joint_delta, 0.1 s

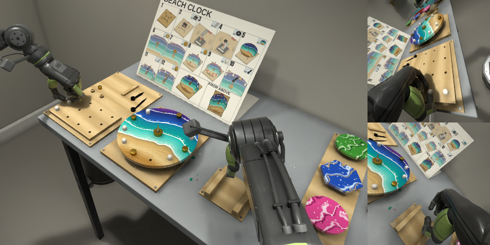R joints 108 41 -109 96 89 -47 23, 554 -124 78, 0 0 -100, 82 57 0, 7, tips 17 31 106, 18 63 108, 6 43 74, -10 41 66, -22 39 60. L joints 121 101 -122 116 104 -60 -35, 355 386 13, -1 1 -100, -69 72 1, 8, tips 18 -30 106, 18 -63 108, 6 -43 74, -10 -40 66, -22 -39 60. Torso joints 338. Base. Camera 204 -349 571, 48 56 -68, 79 -61 6

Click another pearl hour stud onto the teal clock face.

Rt500500500i500500500m500500500r500500499l500500500 L494499494498498511496501t500500500i500500500m500500500r500500500l500500500 B500500500
